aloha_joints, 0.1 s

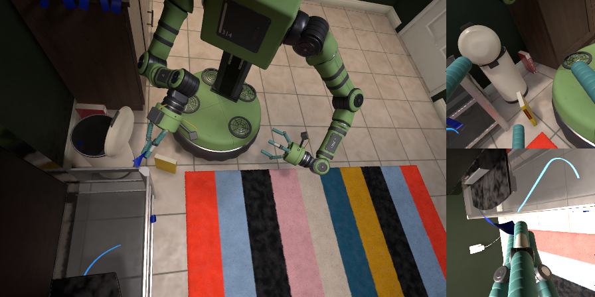R joints 37 11 -40 114 -9 -97 88, 586 -92 672, 83 -11 -55, -47 -67 -58, 3. L joints -10 61 -16 83 -34 91 -114, 295 261 550, -9 -99 -7, -100 8 5, 102. Torso joints 403. Camera 785 84 1318, -44 3 -90, -36 91 21
[-0.167, 1.060, -0.282, 1.455, -0.588, 1.582, -1.989, 1.00, 0.639, 0.186, -0.696, 1.994, -0.163, -1.685, 1.538, 0.03, 0.403]

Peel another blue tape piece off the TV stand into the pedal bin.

[-0.166, 1.059, -0.282, 1.454, -0.589, 1.583, -1.989, 1.00, 0.611, 0.239, -0.470, 1.996, -0.054, -1.707, 1.283, 0.00, 0.404]
